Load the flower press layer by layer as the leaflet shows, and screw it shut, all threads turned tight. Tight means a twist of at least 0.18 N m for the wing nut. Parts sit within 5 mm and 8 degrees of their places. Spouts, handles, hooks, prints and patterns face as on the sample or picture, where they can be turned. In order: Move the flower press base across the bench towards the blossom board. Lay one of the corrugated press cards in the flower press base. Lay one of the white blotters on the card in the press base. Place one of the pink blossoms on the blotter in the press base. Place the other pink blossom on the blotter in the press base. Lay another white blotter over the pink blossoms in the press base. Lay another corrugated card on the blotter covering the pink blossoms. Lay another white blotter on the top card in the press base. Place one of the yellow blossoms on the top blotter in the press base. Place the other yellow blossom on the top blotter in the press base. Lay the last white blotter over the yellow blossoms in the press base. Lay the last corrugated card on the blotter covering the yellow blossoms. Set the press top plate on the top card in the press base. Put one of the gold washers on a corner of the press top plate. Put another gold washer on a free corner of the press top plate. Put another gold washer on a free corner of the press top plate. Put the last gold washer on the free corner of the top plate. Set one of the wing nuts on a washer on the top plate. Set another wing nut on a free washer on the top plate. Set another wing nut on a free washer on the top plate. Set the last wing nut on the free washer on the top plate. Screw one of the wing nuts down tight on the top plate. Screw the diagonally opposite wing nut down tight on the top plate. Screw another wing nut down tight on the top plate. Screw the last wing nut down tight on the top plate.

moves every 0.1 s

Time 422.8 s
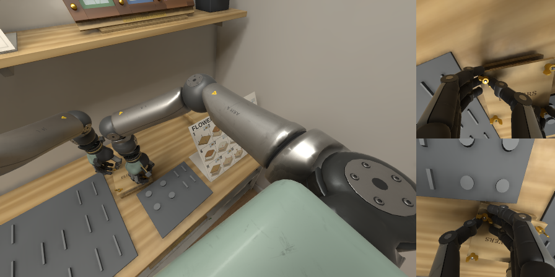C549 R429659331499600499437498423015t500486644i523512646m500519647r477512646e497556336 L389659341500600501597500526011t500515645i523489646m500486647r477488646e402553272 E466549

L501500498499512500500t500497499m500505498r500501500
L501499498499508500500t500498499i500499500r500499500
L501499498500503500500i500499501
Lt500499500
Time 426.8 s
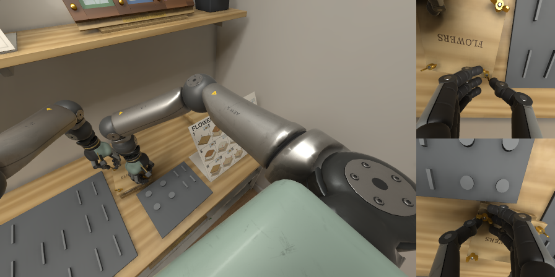C549 R429659331498600499437498423015t500486644i523512646m500519647r477512646e497556336 L389653342500600501420501440012t500516645i523486646m500485646r477486646e401559272 E466549

L500511497
L502510499
L502509499500504500500
L500505498500524500500e505499503
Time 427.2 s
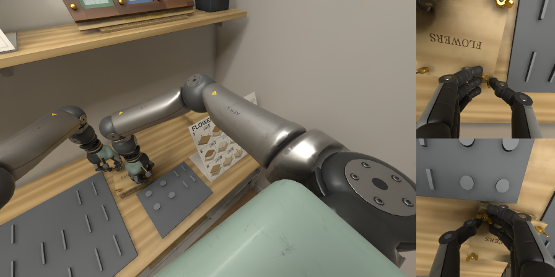C549 R429659331498600499437498423016t500485644i523512646m500519647r477512646e497556336 L389659341500600501417501444012t500516645i523486646m500485646r477486646e402562272 E466549

L500501498500542500500e503491503
L501498499500531500500
L501499499500512500500
hold
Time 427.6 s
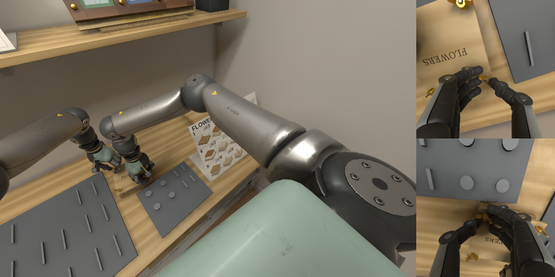C549 R429659331499600499437498423015t500485644i523512646m500519647r477512646e497556337 L388659341501600500402501478013t500516645i523486646m500485646r477486646e402559272 E466549

hold
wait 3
L501499500
hold
hold
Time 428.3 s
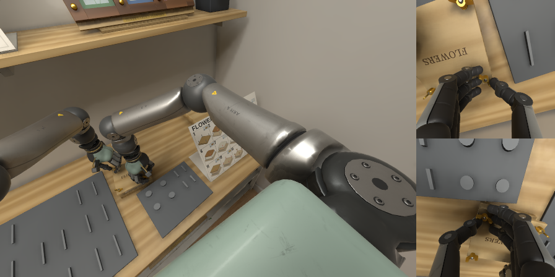C549 R429659331499600499437498423015t500485644i523512646m500519647r477512646e497556337 L388659341501600500403501478013t500516645i523486646m500485646r477486646e403559273 E466549

hold
L501499499501505500500t500499499
L501499499501510500500t500494498i500502499m500502499r500503499
L501499499500513501500t500490496i500504498m500505498r500505498
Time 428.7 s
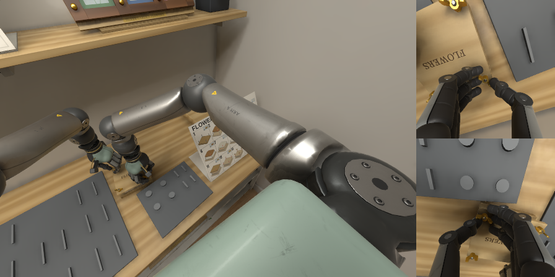C549 R429659331499600499437498423015t500485644i523512646m500519647r477512646e497556337 L388659341500600501401501487013t500516645i523487646m500485646r477487646e402558272 E466549

L501499499500513501500t500486495i500506498m500507498r500506498
L502499500500513500500t500488495
L502499499500513500500m500508497
L502499499500513500500t500491496i500501500
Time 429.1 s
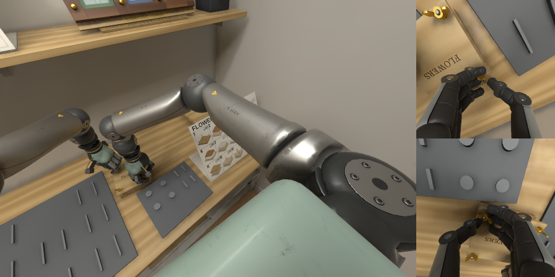C549 R429659331499600499437498423015t500485644i523512646m500519647r477512646e497556337 L388659341500600501400500504011t500513644i523492644m500485647r477491645e402557272 E466549

L502499499500513500500t500493497i500499501m500507498
L502499499500513500500t500494498m500506499r500499501
L502499499500513500500t500495498i500498501
L502499499500513500500t500495498
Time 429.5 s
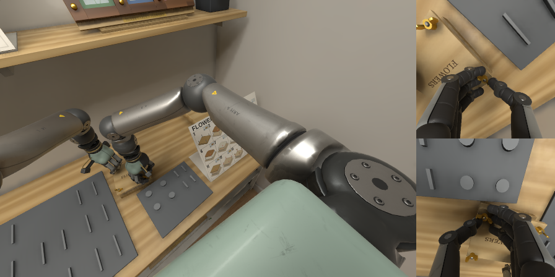C549 R429659331499600499437498423015t500485644i523512646m500519647r477512646e497556337 L388659341500600501403500525012t500514645i523491645m500484647r477491645e402556272 E466549

L502499498500513500500t500496498m500505498r500499500
L502499498500513500500t500497499i500498501r500498501
L501499499500513500500t500497499m500504499
L501499499500513501500e504505503
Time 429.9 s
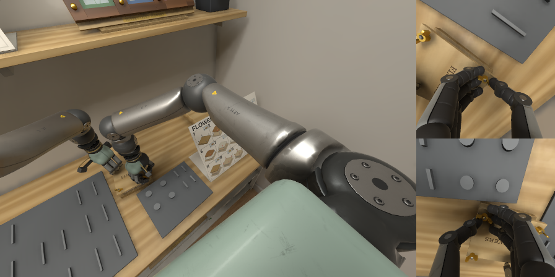C549 R429659331499600499437498423015t500485644i523512646m500519647r477512646e497556337 L389659341501600501409500540013t500515645i523489646m500485647r477489646e402555272 E466549

L501499499500513501500r500499500
L501499498500513500500t500495499
L501499498500512500500
L501500499500509500500
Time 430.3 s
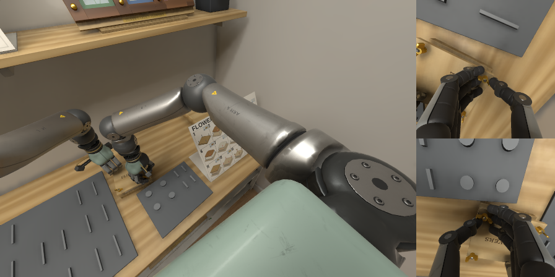C549 R429659331499600499437498423015t500485644i523512646m500519647r477512646e497556337 L388659341500600501418500558013t500515645i523489646m500484647r477488646e402555272 E466549

L501500499500507500500t500496498
L501500498500506500500t500497499m500504499
L501500498500505500500
L501499498500505500500t500497499i500499500m500503499e503506501
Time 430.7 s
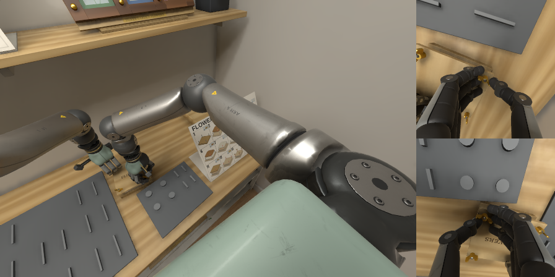C549 R429659331499600499437498423015t500485644i523512646m500519647r477512646e497556337 L388659341500600501422500563014t500516645i523489646m500484647r477488646e402555272 E466549

L501500498500505500500e503507501
L501500498500504500500
L501499498500504501500
L501500499500505501500
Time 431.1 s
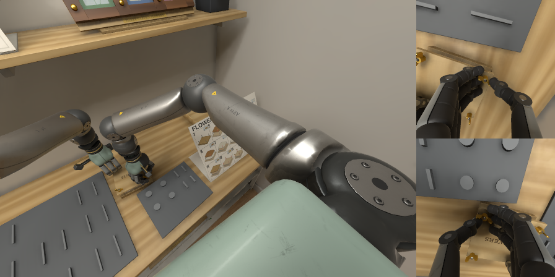C549 R429660331499600499437498423015t500485644i523512646m500519647r477512646e497557336 L388659341500600501427499568014t500516645i523488646m500484647r477488646e402556272 E466549

L501500499500505500500t500496498i500501500m500504499
L501499498500505500500
L501499498500506500500t500495498
L501499499499509500500t500494498r500501500
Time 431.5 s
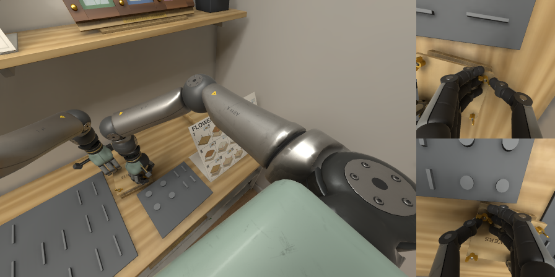C549 R429660331499600499437498423015t500485644i523512646m500519647r477512646e497557336 L389659341500600502431499572014t500516645i523489646m500485647r477488646e402555272 E466549

L501499499499512500500i500501500m500505499
L501499499500513500500e503505502
L501499498501513500500t500494498
L501500498500513500500m500504499
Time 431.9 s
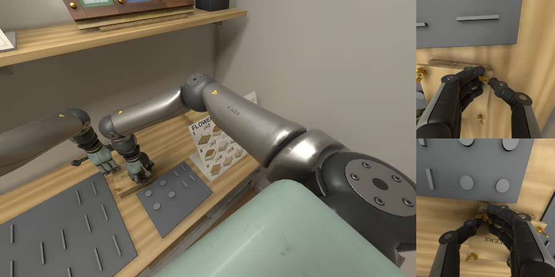C549 R429659331499600499437498423015t500485644i523512646m500519647r477512646e497556337 L389658341501600501447499585013t500516645i523489646m500485647r477489646e402554272 E466549

L501500498500513500500t500496499i500499500
L501499498500513501500m500503499r500499500e503506501
L501500498500513500500t500497499
L501500498500510500500i500499500
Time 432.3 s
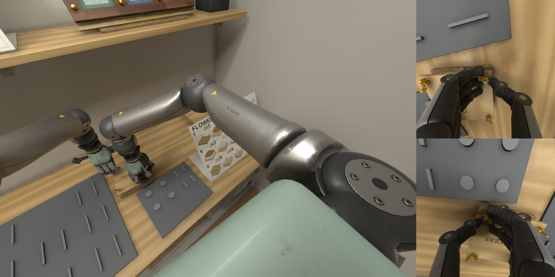C549 R429660331499600499437498423015t500485644i523512646m500519647r477512646e497556336 L389659341500600501461499592014t500516645i523489646m500484647r477489646e402556272 E466549

L501499499500507500500
L500499499500505500500
L501500499500504500500
L501500498500504501500t500496499
